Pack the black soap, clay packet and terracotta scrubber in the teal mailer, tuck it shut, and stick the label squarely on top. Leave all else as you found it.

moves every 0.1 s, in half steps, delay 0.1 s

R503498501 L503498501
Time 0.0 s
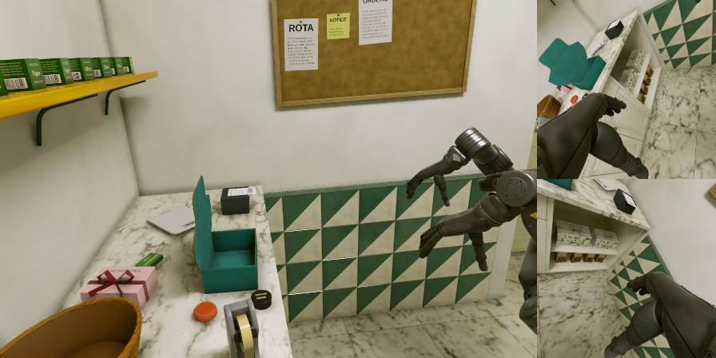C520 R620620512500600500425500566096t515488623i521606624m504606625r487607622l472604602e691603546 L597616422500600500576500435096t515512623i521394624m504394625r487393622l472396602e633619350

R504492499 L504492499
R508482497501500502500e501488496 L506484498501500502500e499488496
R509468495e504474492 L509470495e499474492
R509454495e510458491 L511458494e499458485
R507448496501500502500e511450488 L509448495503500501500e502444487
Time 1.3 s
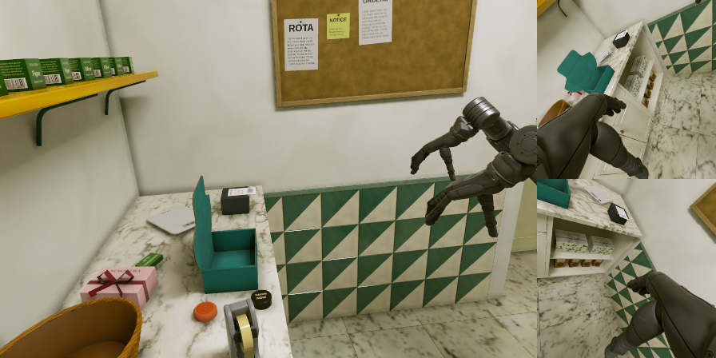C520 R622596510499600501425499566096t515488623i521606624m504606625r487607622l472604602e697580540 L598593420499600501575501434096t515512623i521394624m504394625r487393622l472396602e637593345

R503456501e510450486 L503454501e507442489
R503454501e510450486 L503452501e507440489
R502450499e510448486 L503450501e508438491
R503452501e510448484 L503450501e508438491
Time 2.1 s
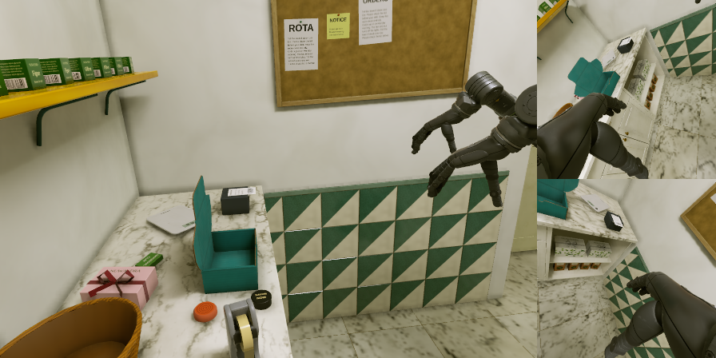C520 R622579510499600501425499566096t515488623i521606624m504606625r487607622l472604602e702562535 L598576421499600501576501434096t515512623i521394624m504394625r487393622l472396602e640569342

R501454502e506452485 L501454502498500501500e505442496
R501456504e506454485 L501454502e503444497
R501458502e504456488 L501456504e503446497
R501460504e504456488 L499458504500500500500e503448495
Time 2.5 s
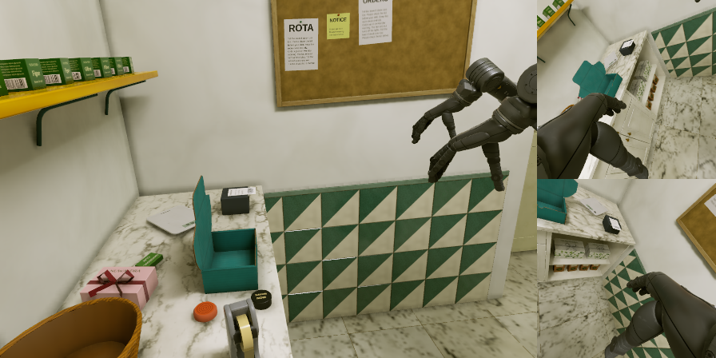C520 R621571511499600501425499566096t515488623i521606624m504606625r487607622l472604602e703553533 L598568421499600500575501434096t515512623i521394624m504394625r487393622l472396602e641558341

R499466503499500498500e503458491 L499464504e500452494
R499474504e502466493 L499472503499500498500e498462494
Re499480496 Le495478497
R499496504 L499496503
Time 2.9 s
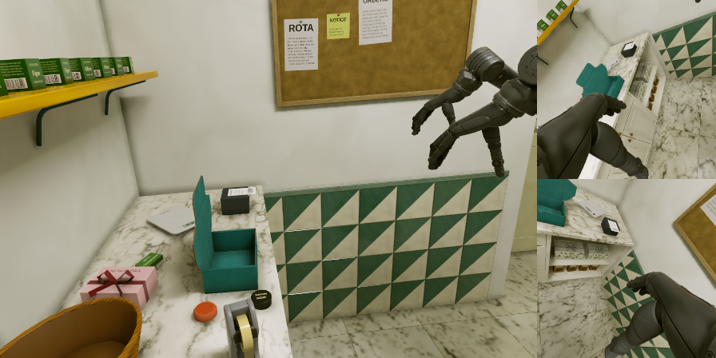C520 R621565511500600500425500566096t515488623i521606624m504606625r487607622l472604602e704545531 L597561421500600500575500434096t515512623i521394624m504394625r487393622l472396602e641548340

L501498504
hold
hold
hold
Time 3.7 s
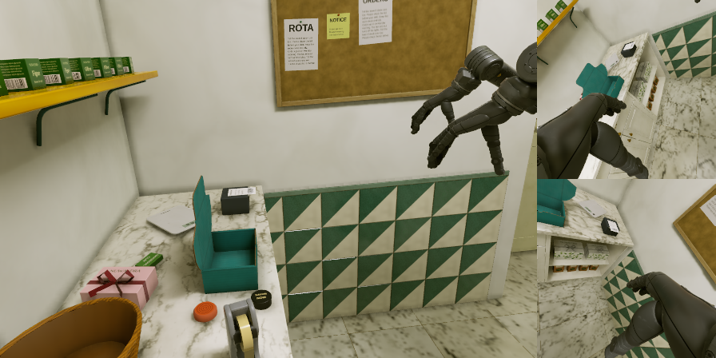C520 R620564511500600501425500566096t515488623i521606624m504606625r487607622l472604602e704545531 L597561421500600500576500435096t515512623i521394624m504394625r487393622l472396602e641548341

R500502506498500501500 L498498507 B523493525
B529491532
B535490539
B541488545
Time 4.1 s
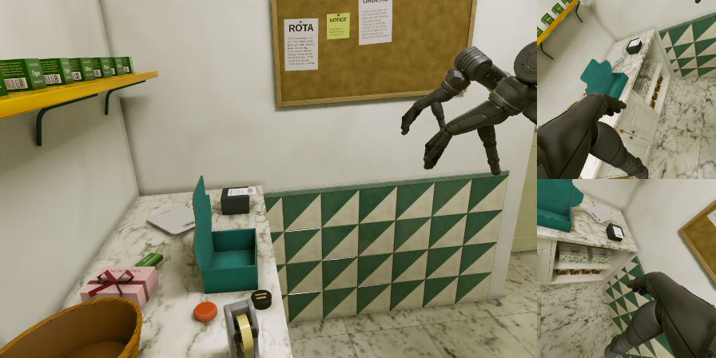C520 R611564512500600500420500560096t515488623i521606624m504606625r487607622l472604602e693545538 L594561420500600500580500440096t515512623i521394624m504394625r487393622l472396602e642547343

B547487552
B551486557
B556485562
B561484567
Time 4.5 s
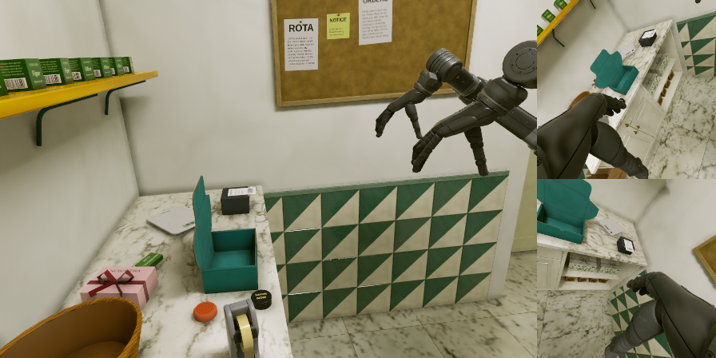C520 R591564511500600500413500549096t515488623i521606624m504606625r487607622l472604602e668545549 L586560418500600500588500452096t515512623i521394624m504394625r487393622l472396602e645548348

R497498503 B565483571
B567483574
B570482577
B571482578
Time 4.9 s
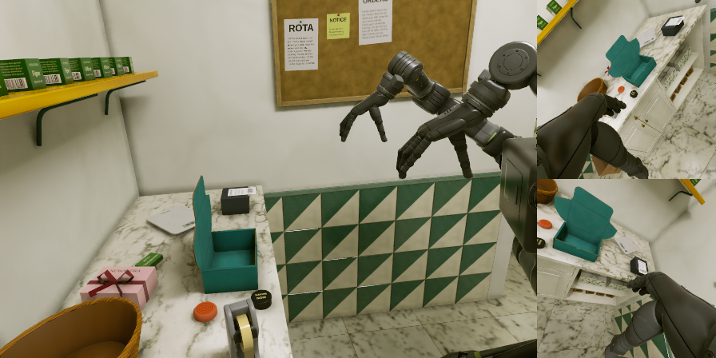C520 R562564506500600500405500530096t515488623i521606624m504606625r487607622l472604602e630545557 L576560414500600500595500470096t515512623i521394624m504394625r487393622l472396602e648548357

B573481580
B573481580
B573482580
B572482580
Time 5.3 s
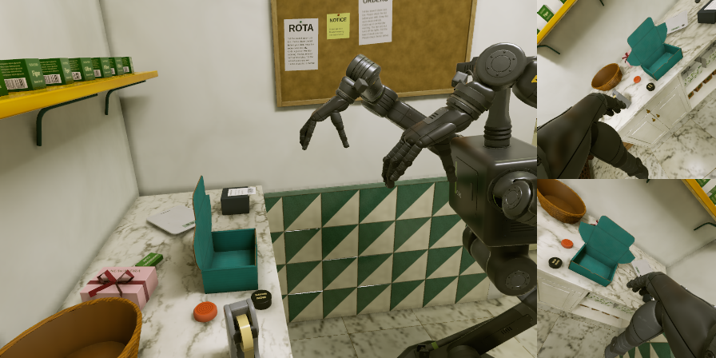C520 R531564492500600500400500508096t515488623i521606624m504606625r487607622l472604602e587545558 L566561406500600500600500492096t515512623i521394624m504394625r487393622l472396602e649548367

B571482579
B568482575
B566483572
B564484570
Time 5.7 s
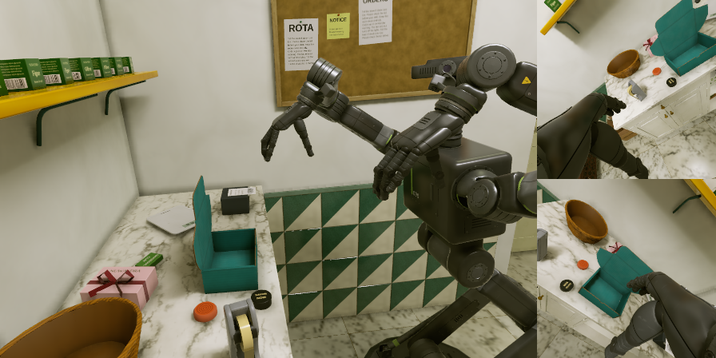C520 R505564473500600500401500486096t515488623i521606624m504606625r487607622l472604602e545545549 L558561396500600500599500515096t515512623i521394624m504394625r487393622l472396602e648548377

B560484566
B555485561
B549486555
B545488550
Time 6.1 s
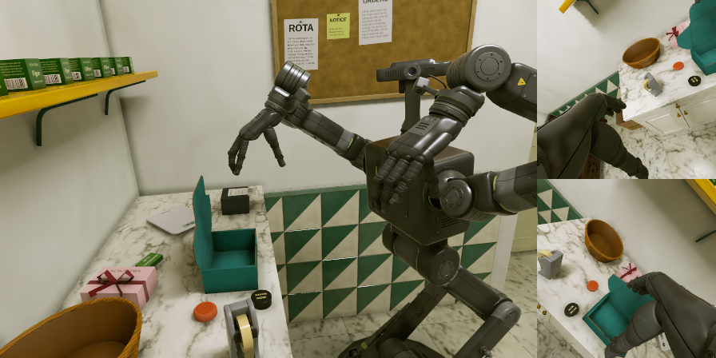C520 R486565452500600500406500467096t515488623i521606624m504606625r487607622l472604602e511545534 L553561387500600500594500533096t515512623i521394624m504394625r487393622l472396602e646548385

B539489543
B533491536
B526492529
B520494522
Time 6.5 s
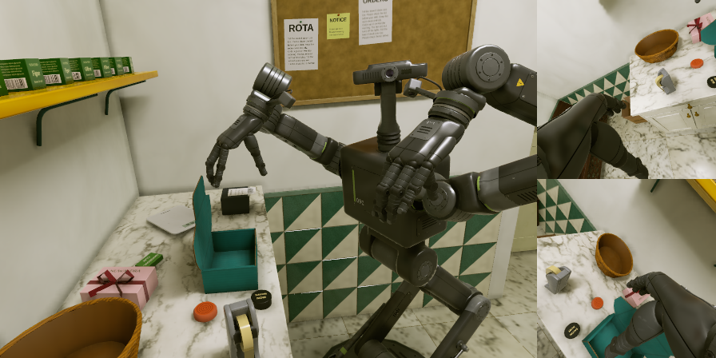C520 R477564436500600500411500455096t515488623i521606624m504606625r487607622l472604602e491544521 L551561380500600500589500545096t515512623i521394624m504394625r487393622l472396602e643548390

B513495515
B507498508
hold
hold
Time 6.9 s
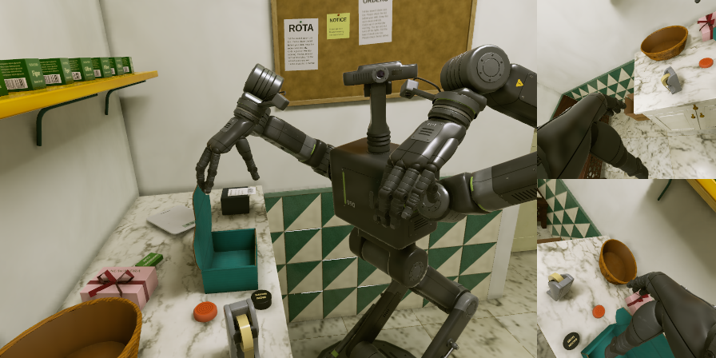C520 R474564429500600500413500451096t515488623i521606624m504606625r487607622l472604602e483544515 L551561377500600500587500549096t515512623i521394624m504394625r487393622l472396602e642548392

hold
hold
hold
hold
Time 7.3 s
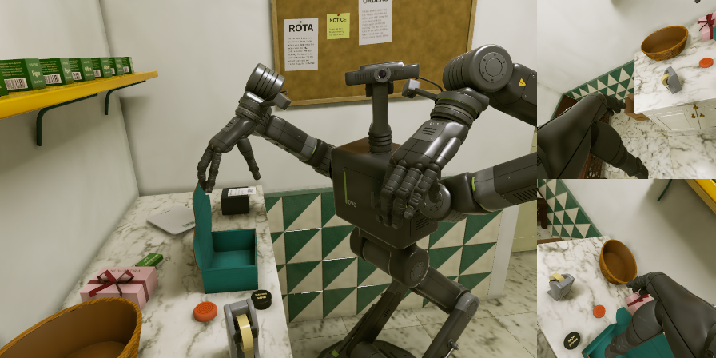C520 R474564430500600500413500451096t515488623i521606624m504606625r487607622l472604602e483545515 L551561377500600500587500549096t515512623i521394624m504394625r487393622l472396602e642547391

hold
hold
R494502533499498503500 L483514518500508500500t500497501i500503501m500504500r500504500l500503502
R488506565497494503500 L464534533500516500500t500491501i500509501m500509500r500510500l500507504
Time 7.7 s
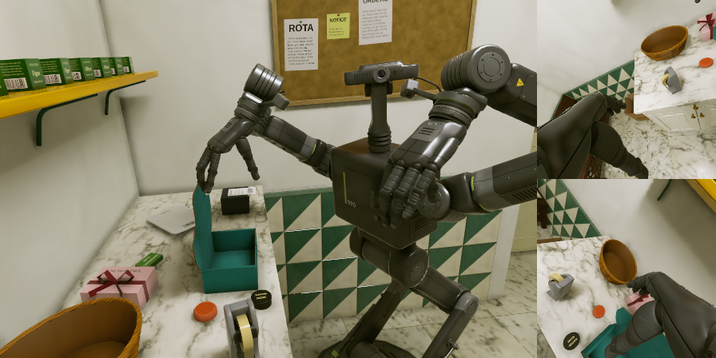C520 R474564430500600500413500451096t515488623i521606624m504606625r487607622l472604602e483545515 L551561377500600500587500549096t515512623i521394624m504394625r487393622l472396602e642547391

R478510600496492506500 L444554552500524500500t500488501i500511501m500512500r500512500l500509504
R474514614496490506500 L433560560500526500500t500488500i500511500m500511500r500511500l501509504
R474514620496490506500 L430568563500528500500t500496500i500501500m500501500r500505500l501504502
R476514619496490506500 L432568562500528500500t500499500i500501500m500501500l500502501
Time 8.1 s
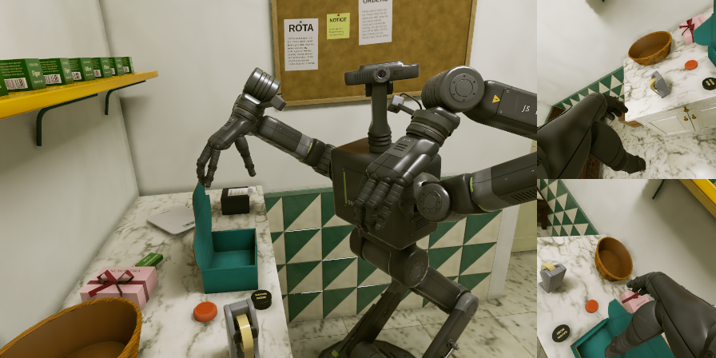C520 R471566445496600497415496447096t515488623i521606624m504606625r487607622l472604602e476547532 L542569385500600500593500537080t515500624i521406626m504405625r488405622l472405607e638547389

R478514619496490506500 L432570562501530502500t500499500i500502500m500502500r500501500
R479514621496490508500 L431568560501530502500
R477514621496490506500 L430568561501530502500
R475514622496490506500 L428568564501530502500
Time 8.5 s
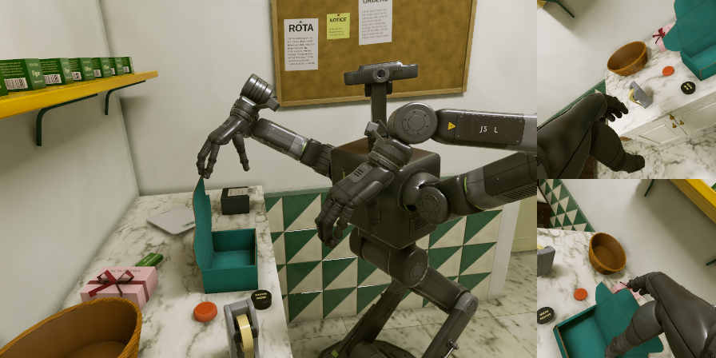C520 R466569467492600494419490442096t515488623i521606624m504606625r487607622l472604602e472555555 L529583396501600500598499519075t515498624i521408625m504408625r488408622l472407608e630544387

R474514620496490506500 L428570564501530502500
R476514618496490508500e531556618 L430570561501530502500
R480512599497492505500e535546600 L431568560500530500500
R486508578499494504500 L431568560500530500500e398492491
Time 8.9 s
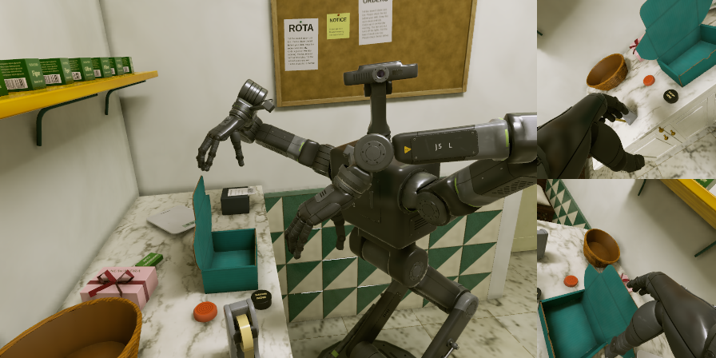C520 R462572489488599490424484437096t515488623i521606624m504606625r487607622l472604602e475565578 L516596408500600500600500500074t515498624i521409625m504408625r488408622l472407608e615539385

R493504542499496503500 L431568559501528502500e394516478
R497500518 L430570557501530502500e390540467
L430570557501530502500e389558465
L430570557501530502500e388562474
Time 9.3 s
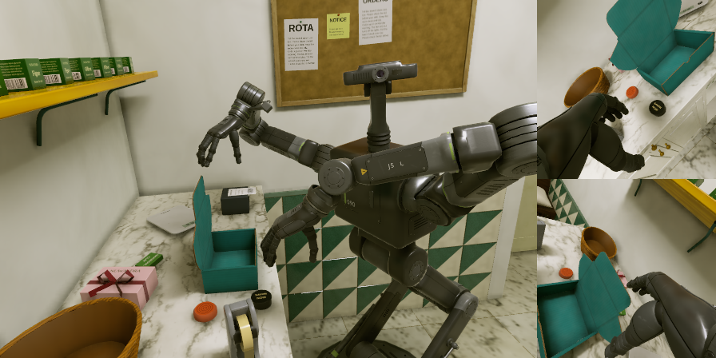C520 R459573500486598488426482435096t515488623i521606624m504606625r487607622l472604602e480570589 L503609419501600499598499480074t515497624i521409625m504409625r488408622l472407608e595540382

L430570557501528502500e391564483
L432566556501528502500e396556496
L442556548501524502500e411546506
L456542540501518502500e432542505
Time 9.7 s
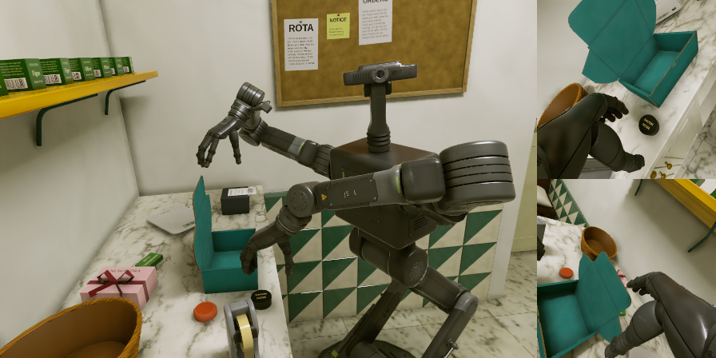C520 R459574499486598488426482435096t515488623i521606624m504606625r487607622l472604602e480571589 L490623430501600500592499462074t515497624i521409625m504409625r488408622l472407608e574551379

L476524523501510502500e464532499
hold
R504496499
hold
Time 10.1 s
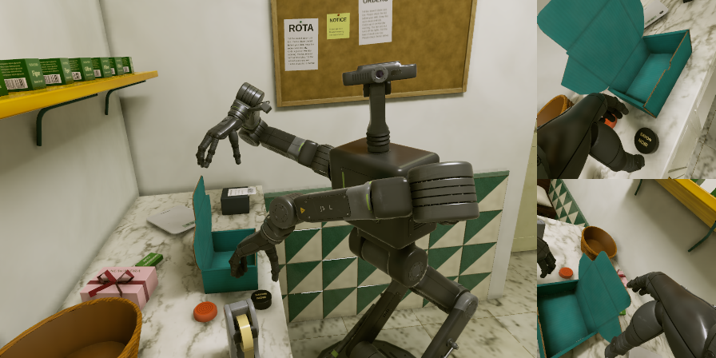C520 R459574500487598488426482435096t515488623i521606624m504606625r487607622l472604602e480571589 L484629436501600500589499454074t515497624i521409625m504409625r488408622l472407608e565557380

hold
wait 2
R504496499 L504498499
R506496498 L504496499
hold
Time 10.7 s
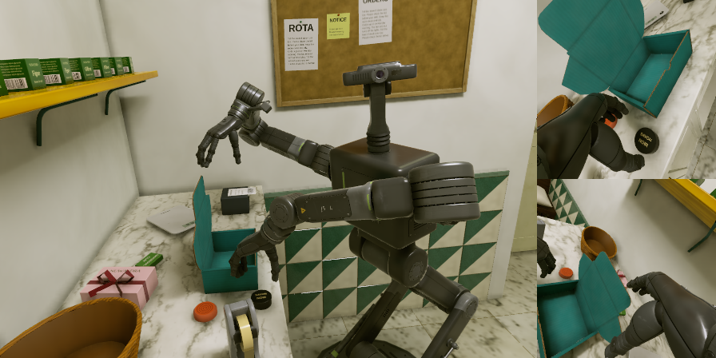C520 R459574499487598488426482435096t515488623i521606624m504606625r487607622l472604602e480571589 L484628436500600500589500454074t515497624i521409625m504409625r488408622l472407608e566557379

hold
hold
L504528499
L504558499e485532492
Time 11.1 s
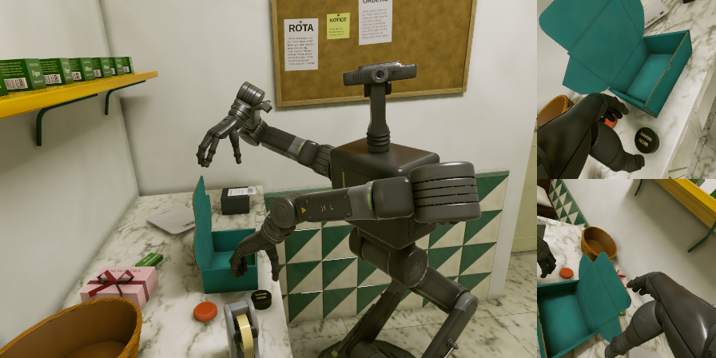C520 R459573499487598488426482435096t515488623i521606624m504606625r487607622l472604602e480570589 L484628436500600500589500454074t515497624i521409625m504409625r488408622l472407608e566557379

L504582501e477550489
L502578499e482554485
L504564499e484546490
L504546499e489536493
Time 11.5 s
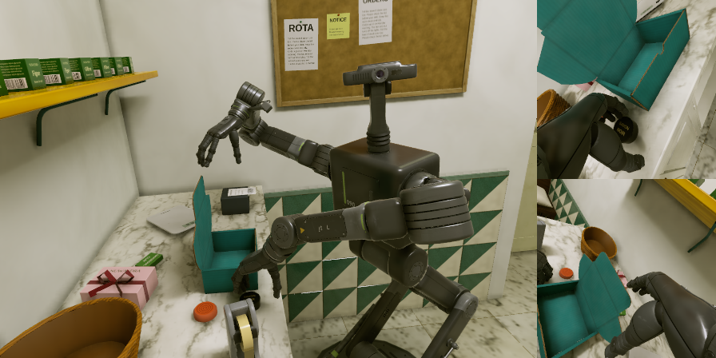C520 R459573499487598488426482435096t515488623i521606624m504606625r487607622l472604602e480570589 L484642435500600500589500454074t515497624i521409625m504409625r488408622l472407608e562565378

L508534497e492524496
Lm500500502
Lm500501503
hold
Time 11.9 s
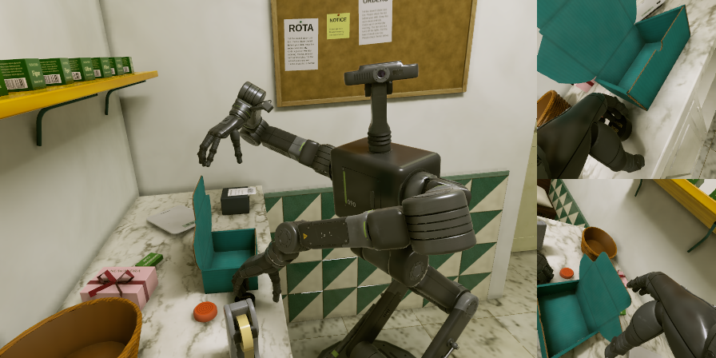C520 R460573500486598488426482435096t515488623i521606624m504606625r487607622l472604602e480570589 L483644436496600501589504454073t515497624i521409625m504410622r488408622l472407608e562568376

Lm500501504
R489498512496504499500 L508516497497500491500
R473496538487510500500 L506496498497500492500m500501505
R450498567478516503500 L508476497498500494500m500500505
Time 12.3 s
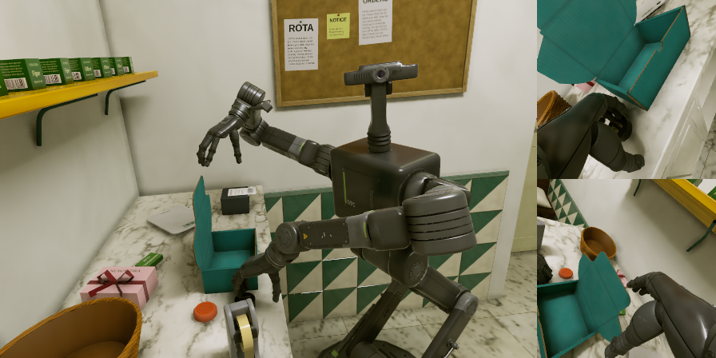C520 R459573501486598487425481437096t515488623i521606624m504606625r487607622l472604602e480571589 L484643436495600501589505454073t515497624i521409625m504410623r488408622l472407608e563569376

R437498590470520504500 L508458497499500498500m500498504
R429502597466524505500 L522448489501500502500m500498501
R424508596466524505500 L548452474m500499498
R419518586466524505500 L576468456499500498500
